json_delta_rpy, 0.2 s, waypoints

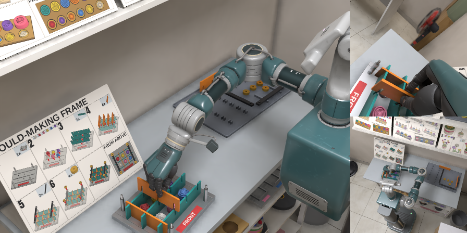R 380 256 111, 5 8 -100, -1 100 8, 0, tips 15 38 125, 16 54 126, 6 45 65, -10 41 58, -22 41 52. Base. Camera -220 868 1034, 53 -59 -61, -75 -66 -1

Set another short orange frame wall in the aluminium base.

{"arm": {"position": {"x": -0.3, "y": -0.5, "z": -7.7}, "thumb": {"thumb_x": 0.8, "thumb_y": 8.3, "thumb_z": -2.7}, "index": {"index_x": 1.0, "index_y": -8.2, "index_z": -2.7}, "middle": {"middle_x": 0.0, "middle_y": 0.1, "middle_z": 0.0}, "ring": {"ring_x": -0.1, "ring_y": 0.1, "ring_z": -0.1}, "little": {"little_x": 0.4, "little_y": -0.4, "little_z": 0.2}}, "base": {"forward": -0.2, "left": -0.2, "turn_left": 0.0}}
